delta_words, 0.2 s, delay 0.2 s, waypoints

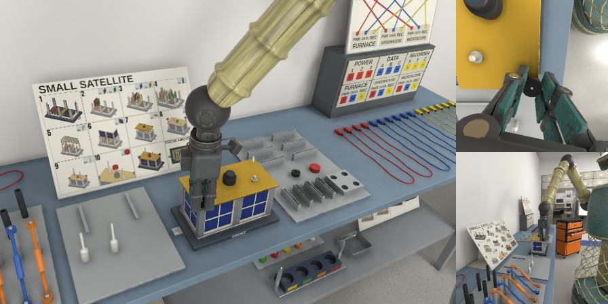R -8 577 629, 0 100 0, 21 0 -98, 23. Camera 1518, 5 57 82, 100 -9 0

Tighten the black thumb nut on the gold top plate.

R right 1 tipaway 0 open 13
